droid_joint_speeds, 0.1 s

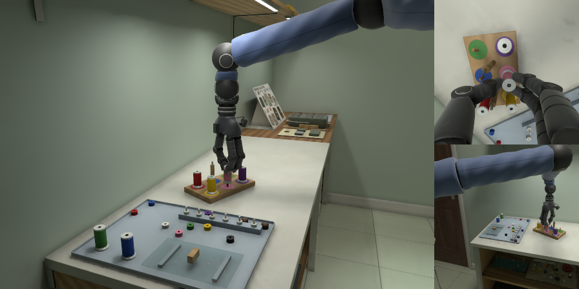R joints 110 62 -129 82 -70 12 -36, 762 -678 96, 0 0 -100, -82 57 0, 14, tips 0 -18 176, 15 20 178, -15 19 178. Torso joints 707. Base. Camera 408 299 450, 36 -90 -26, -93 -37 -1

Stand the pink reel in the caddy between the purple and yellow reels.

[-0.05, 0.00, 0.01, 0.00, 0.04, -0.02, 0.01, 1.00, 0.000, 0.000, 0.000, 0.000, -0.012, -0.010, 0.000, 0.000, 0.000, 0.000, 0.000, 0.000, 0.00]
